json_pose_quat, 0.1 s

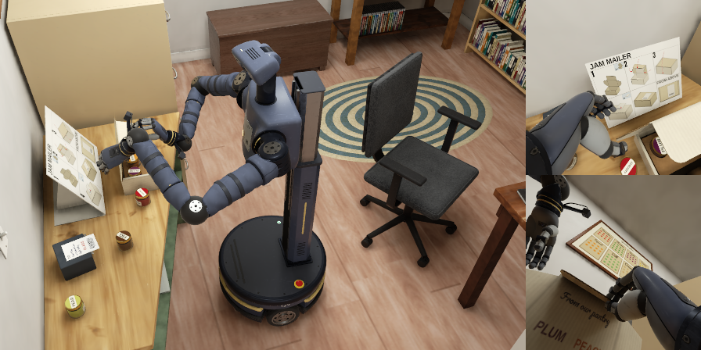R 546 -169 208, 100 9 4, -4 0 100, 0, tips 15 38 124, 21 52 125, 5 53 125, -13 52 121, -28 54 108. L 615 26 245, -3 -47 -88, -100 -4 5, 61, tips 15 -9 125, 21 -85 126, 4 -85 126, -12 -85 122, -28 -87 110. Base. Camera 411 1488 1513, -17 -70 -69, -98 22 1
{"right": {"position": [0.546, -0.169, 0.208], "rotation": [0.488, 0.469, 0.510, 0.532], "gripper": 0.000, "thumb": [0.015, 0.038, 0.124], "index": [0.021, 0.052, 0.125], "middle": [0.005, 0.053, 0.125], "ring": [-0.013, 0.052, 0.121], "little": [-0.028, 0.054, 0.108]}, "left": {"position": [0.615, 0.026, 0.245], "rotation": [0.185, 0.705, -0.667, 0.156], "gripper": 0.061, "thumb": [0.015, -0.009, 0.125], "index": [0.021, -0.085, 0.126], "middle": [0.004, -0.085, 0.126], "ring": [-0.012, -0.085, 0.122], "little": [-0.028, -0.087, 0.110]}, "base": [0.000, 0.000, 0.000]}

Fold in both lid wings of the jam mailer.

{"right": {"position": [0.551, -0.170, 0.226], "rotation": [0.442, 0.516, 0.557, 0.478], "thumb": [0.015, 0.037, 0.124], "index": [0.021, 0.054, 0.125], "middle": [0.005, 0.055, 0.125], "ring": [-0.013, 0.054, 0.121], "little": [-0.028, 0.055, 0.108]}, "left": {"position": [0.615, 0.025, 0.245], "gripper": 0.039, "thumb": [0.015, -0.019, 0.124], "index": [0.021, -0.074, 0.126], "middle": [0.004, -0.073, 0.126], "ring": [-0.012, -0.073, 0.122], "little": [-0.028, -0.077, 0.109]}}
